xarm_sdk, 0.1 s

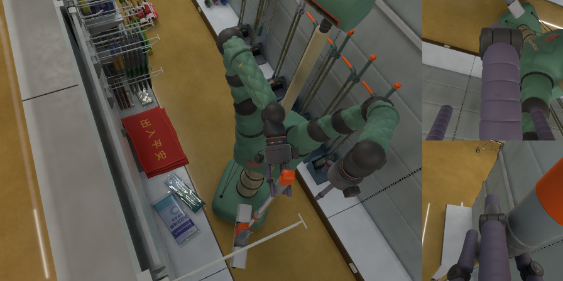R 506 46 671, 81 45 -38, 54 -31 78, 44. L 431 182 663, 0 0 -100, 0 -100 0, 102. Camera 871 -97 1564, -44 -12 -89, -36 93 5
right.set_servo_cartesian([506.1, 46.4, 671.0, 116.1, -29.5, 105.3])
right.set_gripper_position(364)
left.set_servo_cartesian([431.1, 182.1, 662.8, -180.0, 0.1, 0.0])
left.set_gripper_position(850)

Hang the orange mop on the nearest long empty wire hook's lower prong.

right.set_servo_cartesian([527.8, 87.1, 675.4, 115.6, -31.0, 115.1])
right.set_gripper_position(284)
left.set_servo_cartesian([430.7, 182.2, 662.9, -180.0, 0.0, 0.0])
